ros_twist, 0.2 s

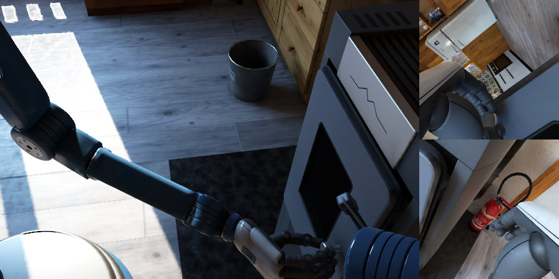R 780 -293 791, 0 0 -100, 100 0 0, 136, tips 21 -15 175, 30 148 177, 6 149 178, -18 150 173, -40 147 146. L 755 -98 610, 100 1 -1, -1 100 4, 28, tips 27 -42 176, 30 -88 178, 5 -95 179, -18 -85 173, -39 -88 155. Camera 432 -455 1431, 12 66 -74, 99 -16 2

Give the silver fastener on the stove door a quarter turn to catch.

right_twist: {linear: {x: 0.000, y: 0.000, z: 0.000}, angular: {x: 0.00, y: 0.00, z: 0.00}}
right_gripper: {position: 0.136}
right_thumb: {thumb_x: 0.000, thumb_y: 0.000, thumb_z: 0.000}
right_index: {index_x: 0.000, index_y: 0.000, index_z: 0.000}
right_middle: {middle_x: 0.000, middle_y: 0.000, middle_z: 0.000}
right_ring: {ring_x: 0.000, ring_y: 0.000, ring_z: 0.000}
right_little: {little_x: 0.000, little_y: 0.000, little_z: 0.000}
left_twist: {linear: {x: 0.003, y: 0.002, z: 0.002}, angular: {x: 0.00, y: 0.00, z: 0.00}}
left_gripper: {position: 0.030}
left_thumb: {thumb_x: 0.004, thumb_y: 0.011, thumb_z: 0.002}
left_index: {index_x: 0.001, index_y: -0.014, index_z: 0.001}
left_middle: {middle_x: 0.001, middle_y: -0.013, middle_z: 0.001}
left_ring: {ring_x: 0.000, ring_y: -0.012, ring_z: 0.000}
left_little: {little_x: 0.000, little_y: -0.012, little_z: 0.000}
